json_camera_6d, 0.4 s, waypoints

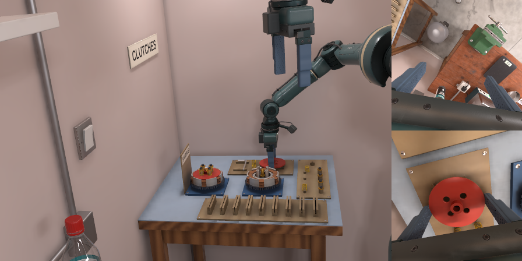R 293 116 1795, 10 95 31, -22 32 -92, 99. L 175 -105 861, 9 95 31, 18 29 -94, 110. Base. Camera 724, -9 -95 -31
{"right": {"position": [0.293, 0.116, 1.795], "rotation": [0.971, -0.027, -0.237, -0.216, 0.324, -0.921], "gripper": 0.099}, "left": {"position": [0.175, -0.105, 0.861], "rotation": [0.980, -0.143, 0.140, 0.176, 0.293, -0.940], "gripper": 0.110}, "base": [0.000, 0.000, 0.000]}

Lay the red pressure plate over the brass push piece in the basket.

{"right": {"position": [0.271, 0.086, 1.732], "rotation": [0.971, -0.028, -0.237, -0.215, 0.324, -0.921], "gripper": 0.089}, "left": {"position": [0.175, -0.105, 0.861], "rotation": [0.980, -0.142, 0.140, 0.176, 0.293, -0.940], "gripper": 0.110}, "base": [0.000, 0.000, 0.000]}
